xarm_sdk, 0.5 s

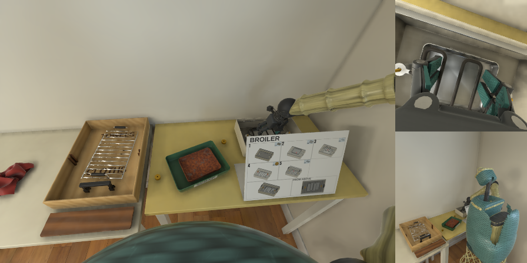R 759 -442 67, 30 0 -95, 1 -100 0, 87. Base. Head -4 47. Camera 130 -7 766, 68 -5 -73, -7 -100 0
arm.set_servo_cartesian([758.7, -442.2, 66.9, 179.9, -17.7, 0.7])
arm.set_gripper_position(661)
base.move(0.0, 0.0, 0.0)
head.move(-3.9, 47.0)

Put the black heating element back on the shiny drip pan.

arm.set_servo_cartesian([759.1, -442.6, 66.3, 180.0, -17.7, 0.6])
arm.set_gripper_position(761)
head.move(-3.9, 47.1)
